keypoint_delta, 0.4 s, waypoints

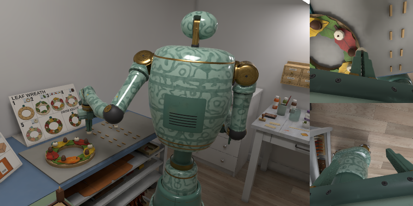R 467 741 1420, 0 100 0, 97 0 -25, 110. L -338 619 1250, 0 100 1, 88 0 47, 4. Base. Camera 1530, 2 33 94, 100 -6 0

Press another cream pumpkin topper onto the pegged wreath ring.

R500500500 L485505350495500497503500501 B500500500
